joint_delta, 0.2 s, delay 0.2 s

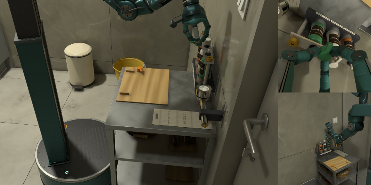R joints 30 46 82 -34 -104 -106, 559 -324 269, 32 -4 -95, 38 92 9, 21, tips 0 -19 151, 17 10 152, -16 9 151. Torso joints 736. Base. Camera 53 -1251 773, 21 77 -60, 97 -26 1

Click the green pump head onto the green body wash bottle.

R509646222497528624485t500519490i475485484m523487486
